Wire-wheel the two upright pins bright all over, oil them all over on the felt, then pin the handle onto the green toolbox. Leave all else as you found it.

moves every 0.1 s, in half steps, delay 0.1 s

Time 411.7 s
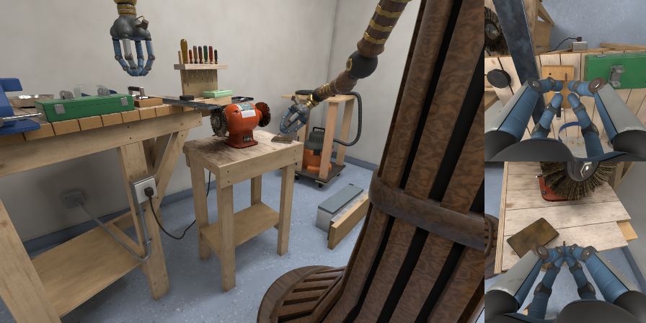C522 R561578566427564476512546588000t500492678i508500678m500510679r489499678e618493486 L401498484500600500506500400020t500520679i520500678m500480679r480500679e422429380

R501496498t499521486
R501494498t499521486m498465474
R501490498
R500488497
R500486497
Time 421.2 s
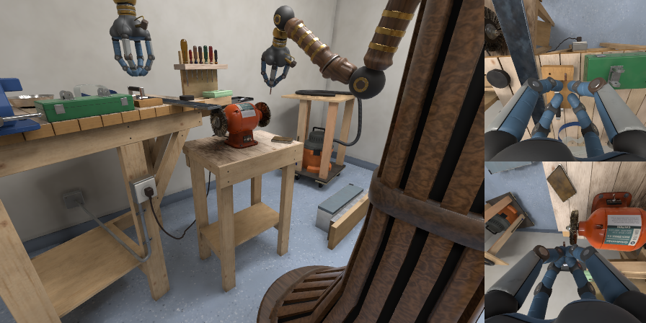C522 R538514542493589545403483519000t500492678i508501679m500510679r489499677e607508450 L401498484500600501506501400020t500520679i520500678m500480679r480500679e422429380

Rt497519488
Rt497519488
Rt497519488i479502486
Rt497519487
Rt497519487
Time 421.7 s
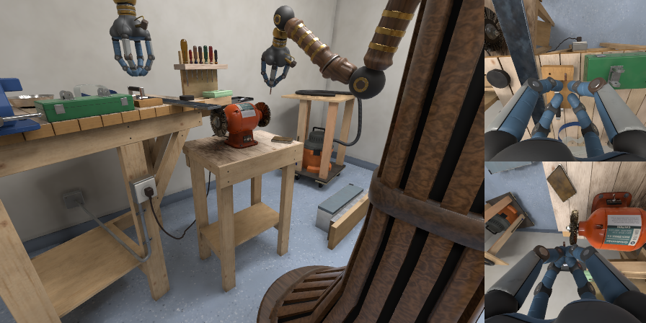C522 R538514542493589545403483519000t500492679i508501679m500510679r489499677e607508450 L401498484500600501506501400020t500520679i520500678m500480679r480500679e422429380

Rt497519487
Rt497519488
Rt497519488
Rt497519487r536505470
Rt497519487
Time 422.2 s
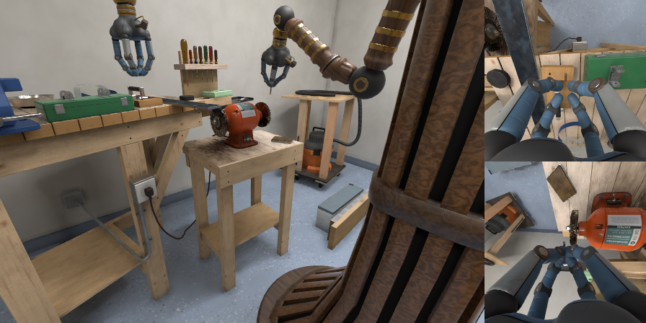C522 R538514542493589545403483519000t500492679i508501679m500510679r489499677e607508450 L401498484500600501506501400020t500520679i520500678m500480679r480500679e422429380

Rt497519487
Rt497519487m495460466
R503502500499514507500t497519487
R503508500497532516500t497519487
R502512501496554526500t497520486i477502484m495458464r538505468
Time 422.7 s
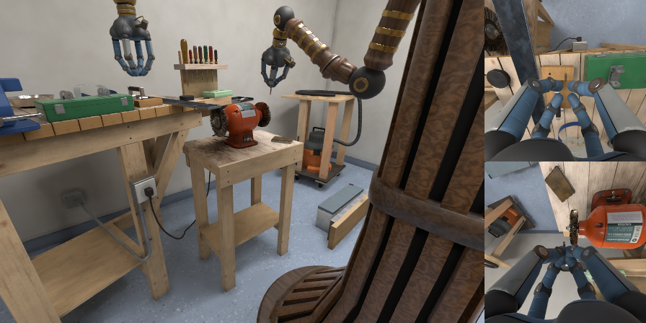C522 R538514542493589545406479526000t500492678i508501679m500510679r489499677e607508450 L401498484500600501506501400020t500520679i520500678m500480679r480500679e422429380

R499512504496572536500t497523483i472502480m496455459r541505463
R499514507493582542500t497526481i468502476m496452454r544505459
R499516507493584542500t497527480i467502474r546505457e500498506
R499514507493584542500t497527480m496453456r543505461
R501514508495584543500t497527480r542505462
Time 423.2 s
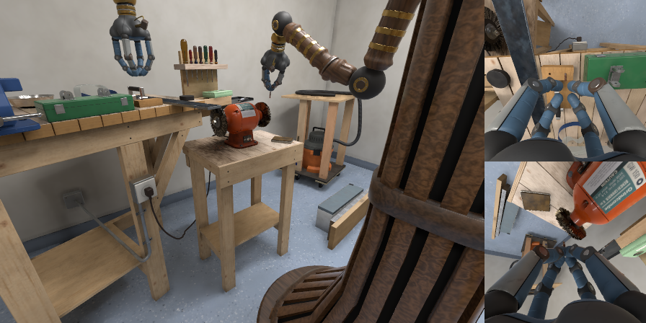C522 R538519544494589545459457580000t500492678i508501678m500510679r490499677e607508449 L401498484500600501506501400020t500520679i520500678m500480679r480500679e422429380

R499514507495584543500t497527480
R502514507493584542500t497527480m496453455
R501514508493584542500t497527480
R501514508495584543500t497526480i468502475
R502514507495584543500t497526480
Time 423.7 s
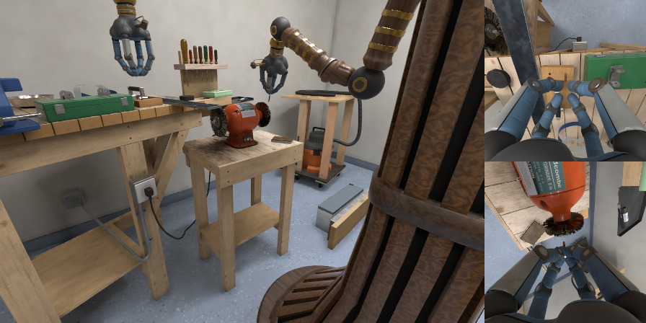C522 R537523546494590544547463580000t500492678i508501678m500510679r489499677e605508448 L401498484500600501506501400020t500520679i520500678m500480679r480500679e422429380

R502514507495584543500t497526480
R502514507493584542500t497526481
R502514507493584542500t497526481
R502514510495584543500t497526481
R502516507495584543500t497526481
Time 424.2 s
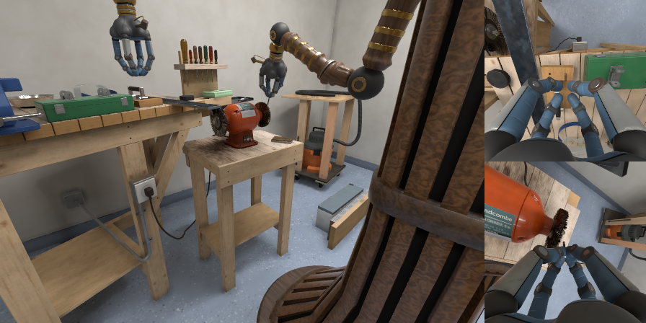C522 R537528549494590544600502510000t500493678i508501678m500510679r490499677e604509447 L401498484500600501506501400020t500520679i520500678m500480679r480500679e422429380

R502514504494574537500t497526481
R500510503497562531500t497526481
R498504499499538520500t497526481i468502476
R497500495499514507500t497526481
R495496493t497525482i470502477m496454456r542505463
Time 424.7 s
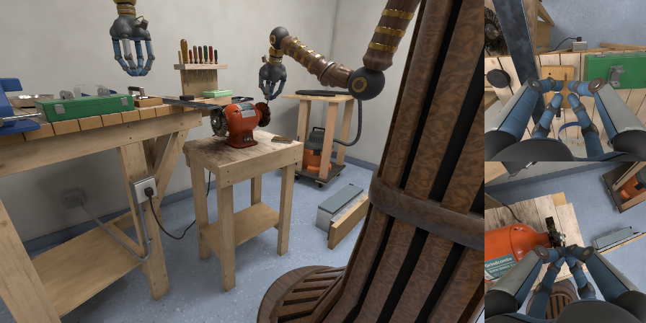C522 R536530549493589544590525463000t500492678i508501678m500510679r490499677e604509446 L401498484500600501506501400020t500520679i520500678m500480679r480500679e422429380

R497496495t497520487i477503485m495459465r536506472
Rt497517489i481503488m495462469r533506475
Rt497517489r535506472
Rt497518489m495459465r538506469
Rt497518488
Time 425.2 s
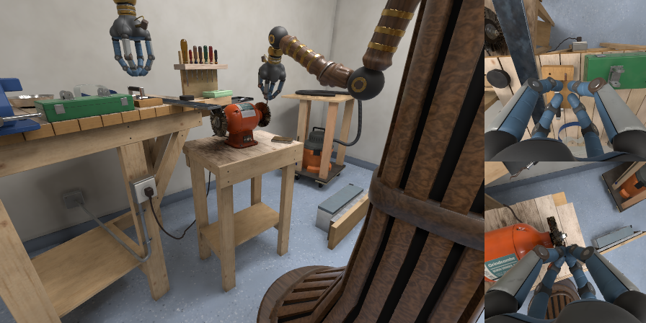C522 R535530549494589544590525463000t500492678i508501679m500510679r489500678e604509446 L401498484500600501506501400020t500520679i520500678m500480679r480500679e422429380

Rt497518488
Rt497518488r537506469
Rt497518488i480502487
Rt497518488
Rt497518488
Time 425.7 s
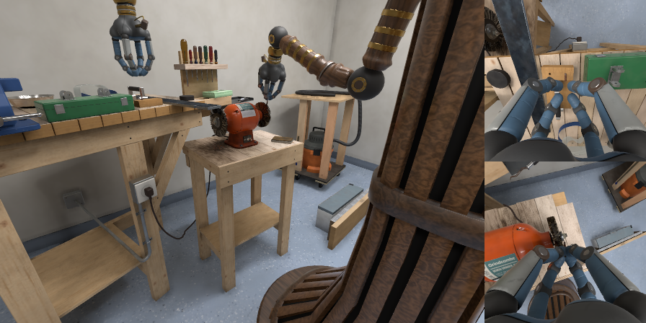C522 R535530549493589544590525463000t500492678i508501679m500510679r490499677e604509446 L401498484500600501506501400020t500520679i520500678m500480679r480500679e422429380

R501498498t497518488
Rt497518488
Rt497518488
Rt497518488
Rt497518488
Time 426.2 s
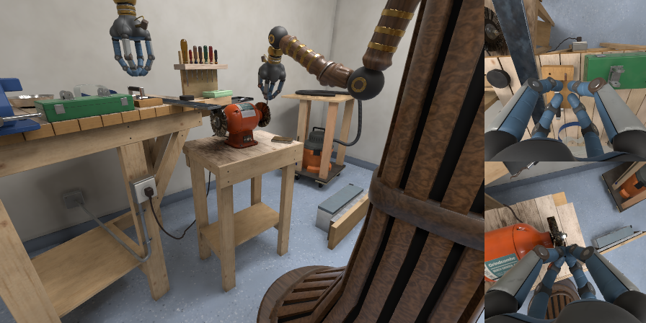C522 R535530549494589544590525463000t500492678i508501679m500510679r490499677e604509446 L401498484500600501506501400020t500520679i520500678m500480679r480500679e422429380

Rt497518488
Rt497518488
Rt497518488
Rt497518488
Rt497518488
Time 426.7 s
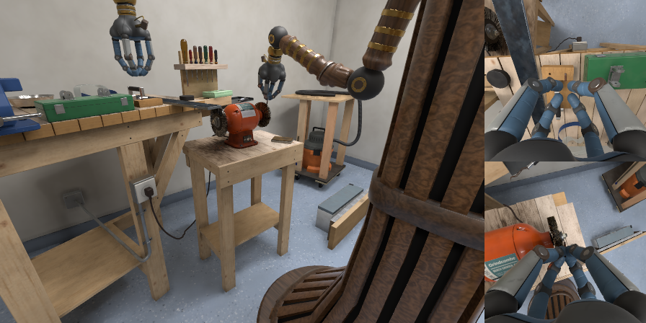C522 R535530549494589544590525463000t500492678i508501679m500510679r490499677e604509446 L401498484500600501506501400020t500520679i520500678m500480679r480500679e422429380

Rt497518488
Rt497518488m495459464
Rt497518488
Rt497518488
Rt497518488m494459465
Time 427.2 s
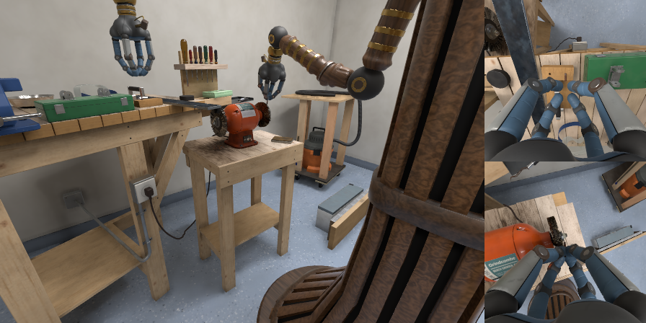C522 R535530549494589544590525463000t500492678i508501679m500510679r490499677e604509446 L401498484500600501506501400020t500520679i520500678m500480679r480500679e422429380

Rt497518488
Rt497518488
Rt497518488i481502488
Rt497518488
Rt497518488
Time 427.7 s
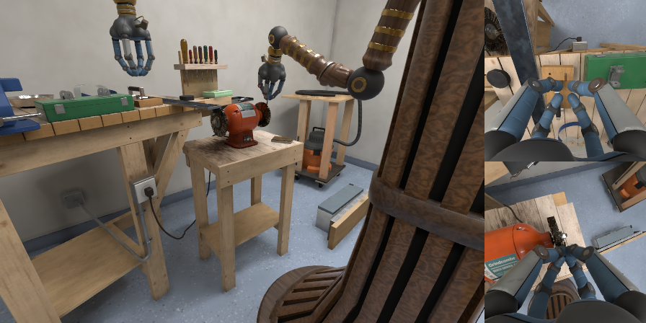C522 R535530549494589544590525463000t500492678i508500679m500510679r490499677e604509446 L401498484500600501506501400020t500520679i520500678m500480679r480500679e422429380

Rt497518488
Rt497518488
Rt497518488
Rt497518488
Rt496518488
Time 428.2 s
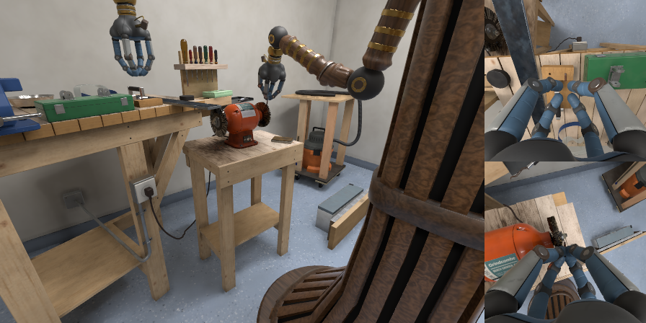C522 R535530549494589544590525463000t500492678i508500679m500510679r490499677e604509446 L401498484500600501506501400020t500520679i520500678m500480679r480500679e422429380

Rt496518488
Rt496518488
Rt496518488
Rt496518488
R501498498500496500500t496518488
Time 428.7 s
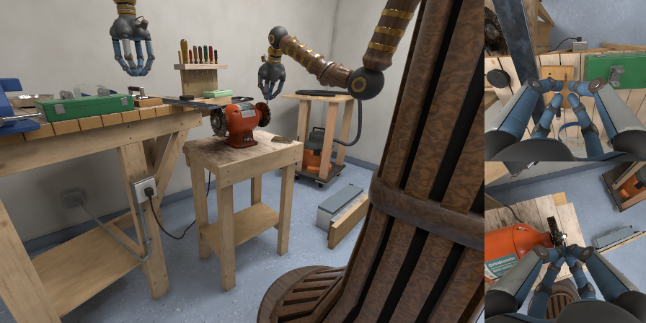C522 R535530549494589544590525463000t500492678i508500679m500510679r490499677e604509446 L401498484500600501506501400020t500520679i520500678m500480679r480500679e422429380

R501498498502468486500t496518488
R501498498504434467500t496518488
R501498498507418458500t496521486i476502484m495456461r541506465
R500500497507414458500t496524483i472502480m495453455r544506460
R501500498507414458500t496527480i468502476m495451452r546505456
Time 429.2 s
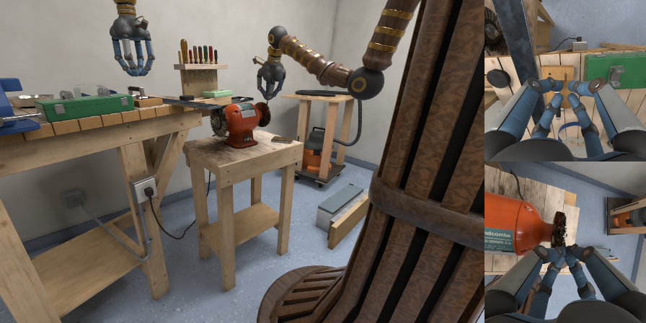C522 R535530548494590544599500513000t500492678i508500679m500510679r490499677e604509447 L401498484500600501506501400020t500520679i520500678m500480679r480500679e422429380

R501498498507416458500t496527480m495453455r544506460
R501498498505416460500t496527480r542506463e505498512
R501500498505416460500t496527480
R503500500507416458500t496526480
R503500497507416458500t496526480
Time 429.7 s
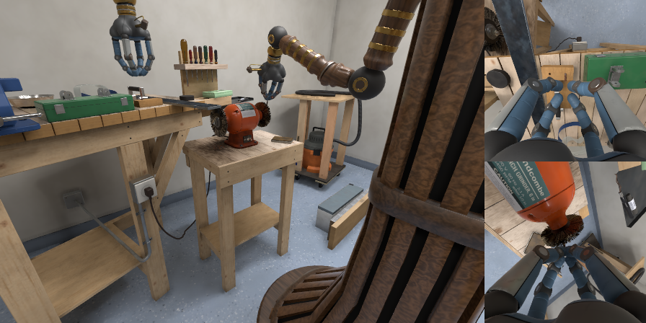C522 R534530548493589544551465578000t500492678i508500679m500510679r490499677e605509447 L401498484500600501506501400020t500520679i520500678m500480679r480500679e422429380

R503500497507416458500t496526480
R503500497507416458500t496526480
R504498498507416458500t496526481
R504498498507416458500t496526481
R506500500507416458500t496526481
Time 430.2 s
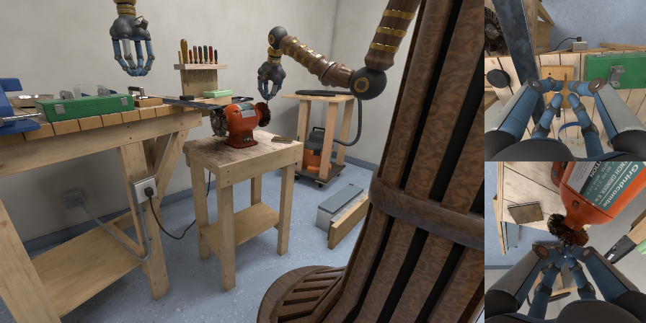C522 R534530548493589545464456582000t500492678i508500679m500510679r490499677e606509447 L401498484500600501506501400020t500520679i520500678m500480679r480500679e422429380

R504500498507416458500t496526481r542506462
R503498500507416458500t496526481
R503498500507416458500t496526481
R504500498505414457500t496526481e505498515
R504500498507416458500t496526481
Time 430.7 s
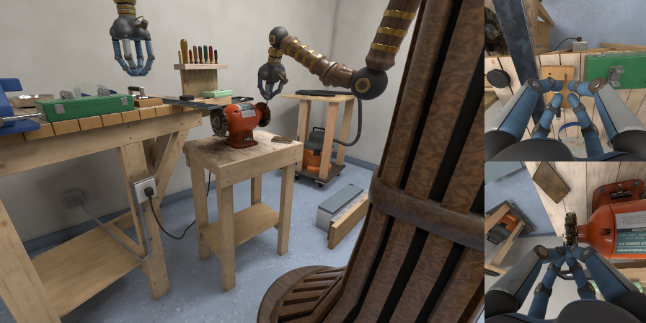C522 R535530548493589545404482522000t500492678i508500679m500510679r490499677e607509447 L401498484500600501506501400020t500520679i520500678m500480679r480500679e422429380

R504498501507416458500t496526481m495452454
R503498500507416458500t496526481
R503498500507416458500t496526481
R504498501507416458500t496526481
R503498500507414458500t496526481i469503477
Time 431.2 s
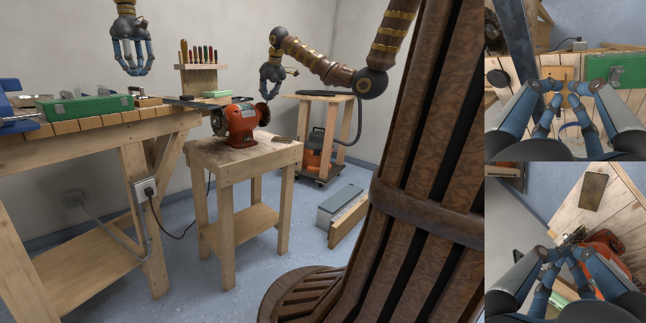C522 R535530548493589544426525438000t500492678i508500679m500510679r490499677e609509449 L401498484500600501506501400020t500520679i520500678m500480679r480500679e422429380

R503498500507414458500t496526481
R502498501507416458500t496526481
R502498501507416458500t496526481e509496521
R500498500507416458500t496526481
R503498500507420461500t496526481
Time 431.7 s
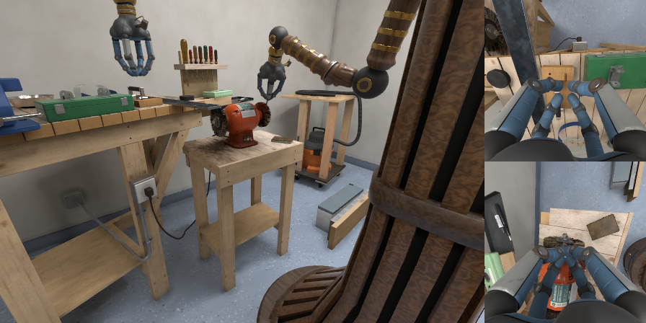C522 R535530548493590544499544410000t500492678i508501679m500510679r490499677e611508452 L401498484500600501506501400020t500520679i520500678m500480679r480500679e422429380

R501498498504448477500t496526481
R501498498501480493500t496526481
Rt496526481
Rt496521486i476502483m494457461r538507469
Rt496517489i483503489m494462468r532507475
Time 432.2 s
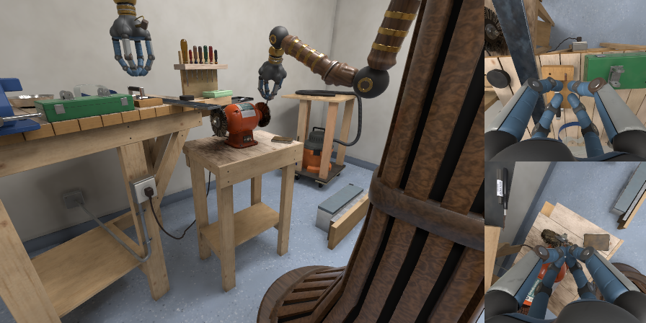C522 R535530548493590544534544417000t500492678i508501679m500510679r490500677e612508453 L401498484500600501506501400020t500520679i520500678m500480679r480500679e422429380

Rt496517489r534507473
Rt496517489m494460466r538507468
Rt496517489i482502488m494458463
Rt496517489
Rt496517488m494459464
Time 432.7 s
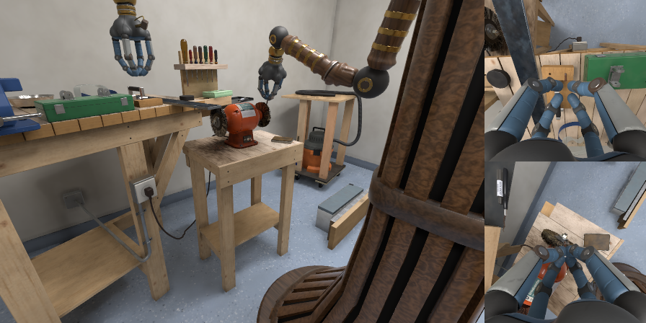C522 R535530548493590544534544416000t500492678i509501679m500510679r490499677e612508453 L401498484500600501506501400020t500520679i520500678m500480679r480500679e422429380

Rt496518489m494459465
Rt496518488m494459464
Rt496518489
Rt496518489
Rt496518489
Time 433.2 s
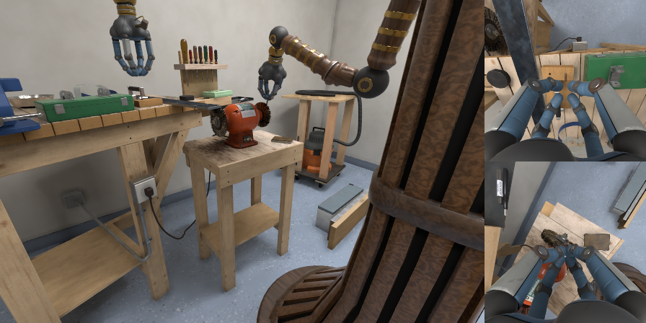C522 R535530548493590544533544416000t500491678i509500679m500510678r490499677e612508453 L401498484500600501506501400020t500520679i520500678m500480679r480500679e422429380

Rt496518489
Rt496518489
Rt496518488
Rt496518488
Rt496518488
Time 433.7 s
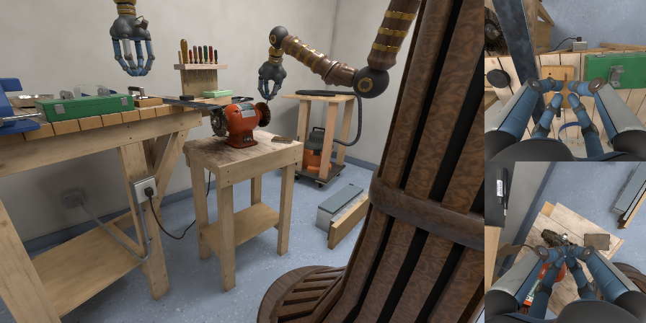C522 R535530548493590544533544416000t500491679i509501679m500510678r490499677e612508453 L401498484500600501506501400020t500520679i520500678m500480679r480500679e422429380

Rt496518488m494459465
Rt496518488
Rt496518488
Rt496518488r537507469
Rt496518488
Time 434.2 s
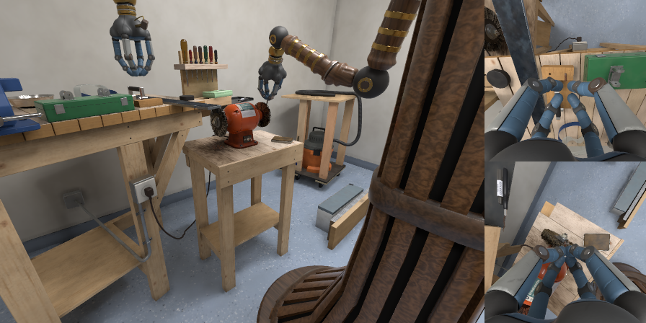C522 R535530548493590544533544416000t500491678i509501679m500510679r490499677e612508453 L401498484500600501506501400020t500520679i520500678m500480679r480500679e422429380

Rt496518488
Rt496518488
Rt496518488
Rt496518488
R503496497t496518488
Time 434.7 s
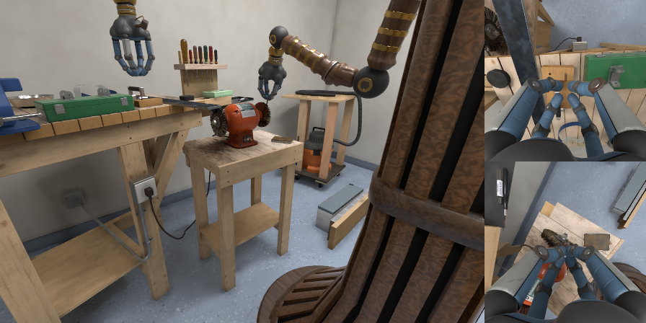C522 R535530548493590544533544416000t500491678i509501679m500510679r490499677e612508453 L401498484500600501506501400020t500520679i520500678m500480679r480500679e422429380

R504488493t496518488
R503484490499514507500t496518488
R502490491496548523500t496518488
R501496496494576537500t496520487i479503487m495458463r539506467
R501500498493586542500t496523484i475502482m495455457r542506462
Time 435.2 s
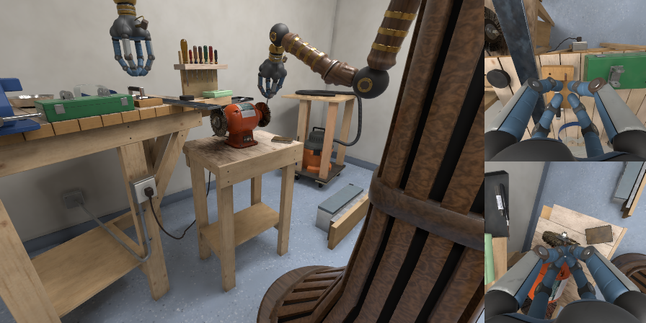C522 R535528547493589544506544411000t500491678i509501679m500510679r490499677e611508452 L401498484500600501506501400020t500520679i520500678m500480679r480500679e422429380

R503500500494586544500t496526482i470502479m495452454r545506458
R501500498494586544500t496527481i468502477r545506457
R501498496492586543500t496527480i469502477m495453454r543506461
R503498497493584542500t496527480r541506463
R501500498493584542500t496526480
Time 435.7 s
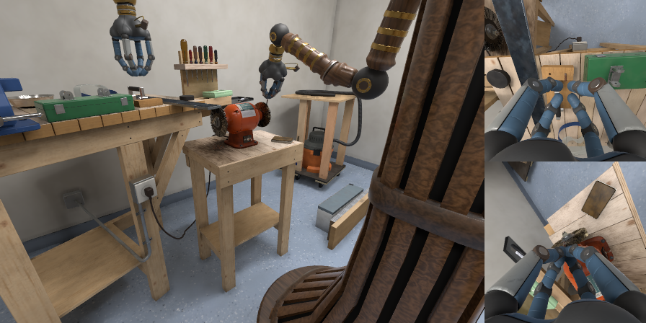C522 R535528546493589544424524440000t500492678i508501679m500510678r490499677e609509449 L401498484500600501506501400020t500520679i520500678m500480679r480500679e422429380

R501500498493584542500t496526480
R501500498493582542500t496526480
R501498498495580540500t496526481
R501498498495580540500t496526481
R501498498493582542500t496526481
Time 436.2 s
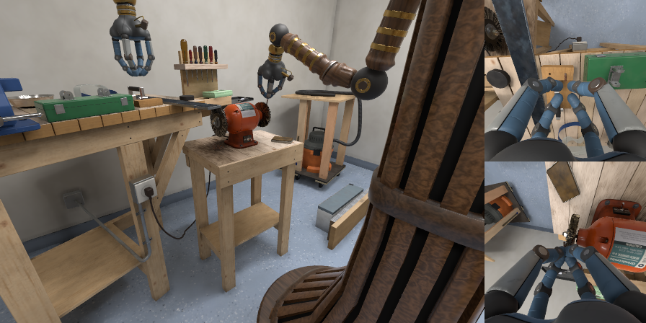C522 R535528546493589545402485514000t500492678i508501678m500510678r490499677e608509448 L401498484500600501506501400020t500520679i520500678m500480679r480500679e422429380

R500498500493582542500t496526481
R500498500493582539500t496526481
R500500500493576539500t496526481
R503500500496548526500t496526481
R504498498498518509500t496526481
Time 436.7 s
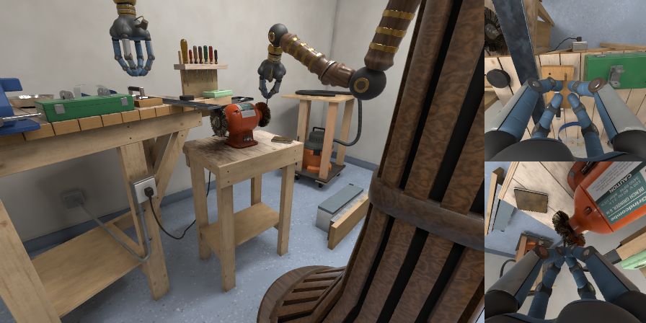C522 R534528546493589545448459575000t500492678i508501678m500510678r490499677e606509447 L401498484500600501506501400020t500520679i520500678m500480679r480500679e422429380

Rt496526481
Rt496522485i476503484m494457461r537507470
Rt496517489i483503489m494462468r531508476
Rt496517489r533507474
Rt496518489m494461467r537507469
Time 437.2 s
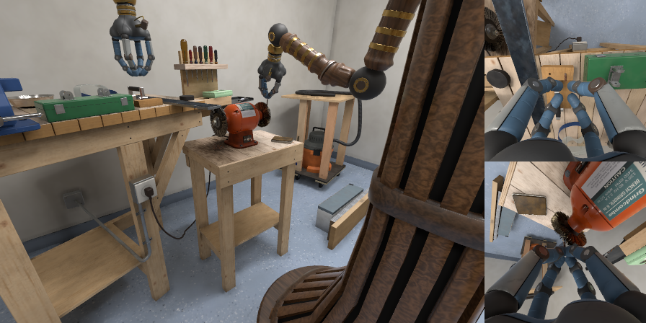C522 R535528546494589544452458577000t500492678i509501679m500510678r490500677e606509448 L401498484500600501506501400020t500520679i520500678m500480679r480500679e422429380

Rt496518489m494458464r538507469
Rt496518489i482502489
R503500500500510506500t496518488r537507469
R502500501497542521500t496518487m494459464
R500498500496570536500t496519487
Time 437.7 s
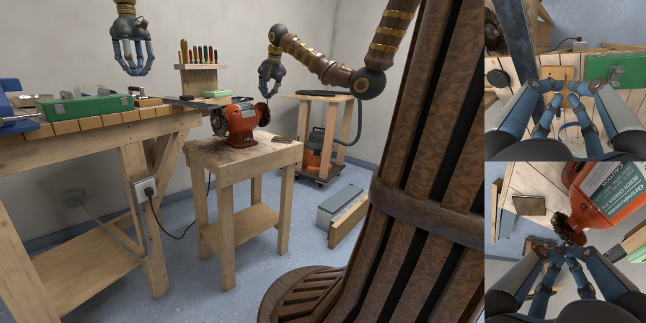C522 R535528546493589545460457581000t500491679i509501679m500510678r490499677e606509447 L401498484500600501506501400020t500520679i520500678m500480679r480500679e422429380

R500496500495580540500t496521485i476502484m495456460r540507465
R503498500493582542500t496526482i470502478m495452452r544506458
R503498500493584542500t496527480i468502476r545506456
R503498500493586542500t496527481m495453455r542506462e498498512
R503498500492586543500t496527480r541507464
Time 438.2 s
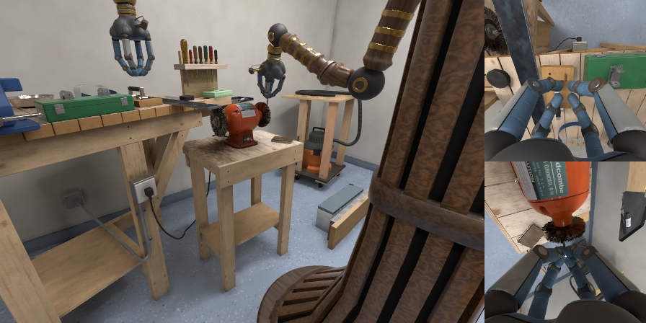C522 R534528547494589544553465577000t500492678i509501679m500510678r490499677e605509448 L401498484500600501506501400020t500520679i520500678m500480679r480500679e422429380

R504498501494584544500t496527481
R503498500495584543500t496527481
R503498500493586542500t496527481
R503498500492586543500t496527480
R503500500494586544500t496527480
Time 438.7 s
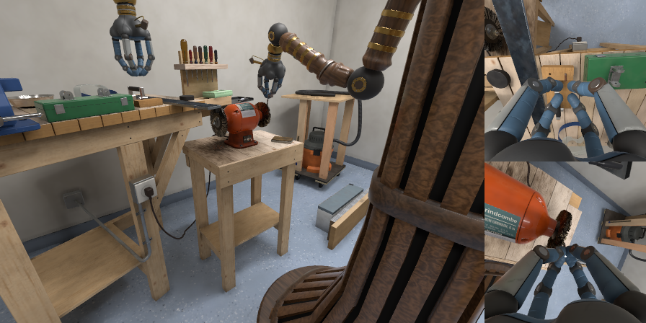C522 R535527547494590544598498518000t500492678i509501679m500510678r490500677e604509447 L401498484500600501506501400020t500520679i520500678m500480679r480500679e422429380

R503500500495586543500t496527480
R503498500495580540500t496527480
R501498498496548526500t496527480
Rt496527480
Rt496525482i472502480m494455458r539507467
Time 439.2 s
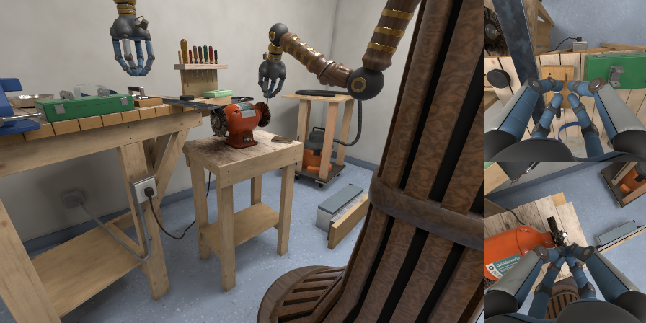C522 R535528547493590544586528457000t500492678i509501679m500510678r490500677e604509446 L401498484500600501506501400020t500520679i520500678m500480679r480500679e422429380

R503498500500500500500t496525482i471502479m494454457r540507466
Rt496527480i469502477m494453454r542506462
Rt496527480
Rt496522485i476502484m494458463r536507471
Rt496518488i482502489m493462469r530508477
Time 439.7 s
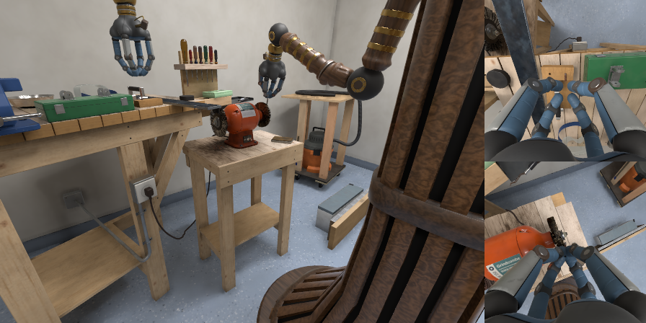C522 R535528547493590544586528457000t500492678i509501679m500510678r490499677e604509446 L401498484500600501506501400020t500520679i520500678m500480679r480500679e422429380

Rt496518488r533507474
Rt496518488m493462468r537507470
Rt496519488i481502488m494459465
Rt496519488r536507470
Rt496519488m494460466
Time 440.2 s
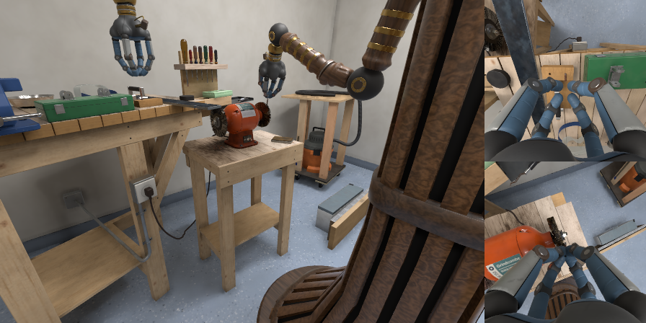C522 R535528547493590544586528457000t500491679i509500679m500510678r490500677e604509446 L401498484500600501506501400020t500520679i520500678m500480679r480500679e422429380

Rt496519488
Rt496519487m494460465
Rt496519488
Rt496519487
Rt496519488r536507471
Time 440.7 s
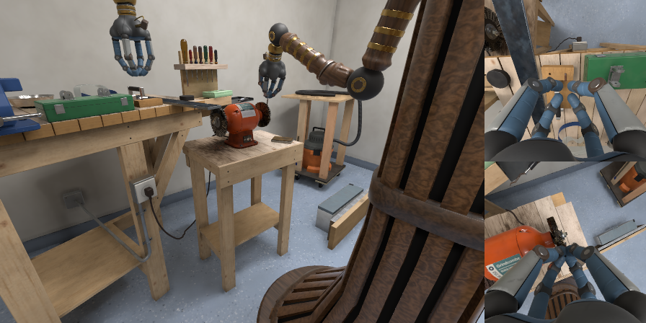C522 R535528547493590544586528457000t500491679i509500679m500510678r490500677e604509446 L401498484500600501506501400020t500520679i520500678m500480679r480500679e422429380

Rt496519488m493460466
Rt496519488
Rt496519487
Rt496519487i480502487m494460465
Rt496519487
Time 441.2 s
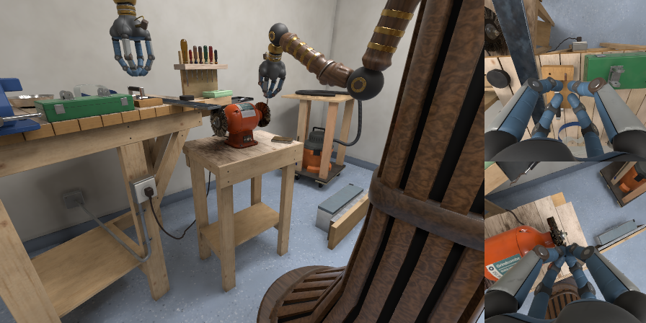C522 R535528547493590544586528457000t500491679i509500679m500510678r490500677e604509446 L401498484500600501506501400020t500520679i520500678m500480679r480500679e422429380

Rt496519487m494460466
Rt496519487
Rt496519487
Rt496519487
Rt496519487
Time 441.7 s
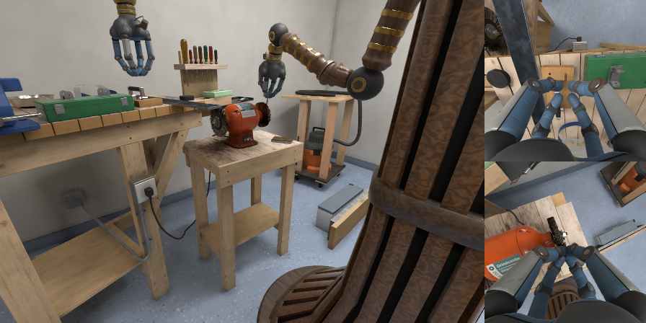C522 R535528547493590544586528457000t500491678i509500679m500510678r490500677e604509446 L401498484500600501506501400020t500520679i520500678m500480679r480500679e422429380

Rt496519487
Rt496519487
R502506501t496519487r535507471
R500516506t496519487
R500514506502474488500t496519487m493460466
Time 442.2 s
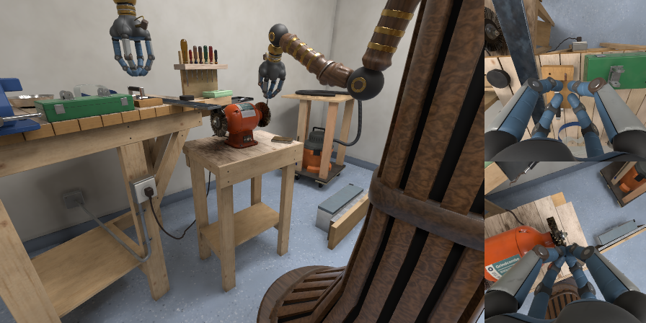C522 R535529548493590544586527457000t500491678i509500679m500510678r490500677e604509446 L401498484500600501506501400020t500520679i520500678m500480679r480500679e422429380

R500504503505438470500t496519487
R500498500507418461500t496522485i476502484m494458463r538506468
R500498497507414458500t496525483i472502480m494455458r541506464
R500498497507414458500t496528480i467502476m494452454r544506459
R500498497507414458500t496528479i467502475m494453455r543506460
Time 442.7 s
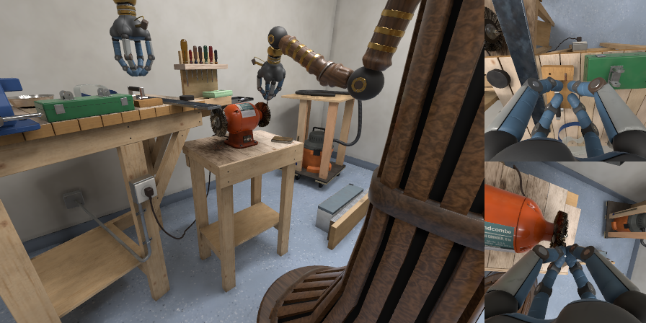C522 R535530548494590544598497519000t500492678i509500679m500510678r490499677e604509447 L401498484500600501506501400020t500520679i520500678m500480679r480500679e422429380

R501500498507414458500t496528479r540506465
R501500498507414458500t496528479
R501500498507414458500t496528479
R503500497507416458500t496528479
R503498497505418460500t496528479
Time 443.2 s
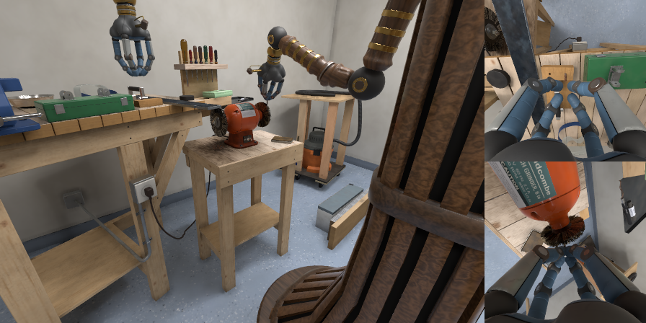C522 R534530548493589545544462582000t500492678i508501679m500510678r490499677e605509447 L401498484500600501506501400020t500520679i520500678m500480679r480500679e422429380

R504498498505420460500t496528479e507498514
R503500500507420461500t496528479
R503500500505418460500t496528479
R503498497507418458500t496528479
R504498498508418460500t496528479
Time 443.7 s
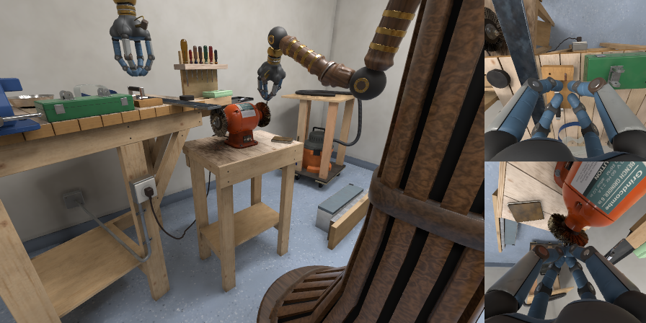C522 R534530548493589544458457580000t500492678i508501679m500510678r490499677e607509448 L401498484500600501506501400020t500520679i520500678m500480679r480500679e422429380

R504500498505418460500t496528479
R504500498505418460500t496528479
R506500500505420460500t496528479
R503498500505418460500t496528479
R503498500508418460500t496528479
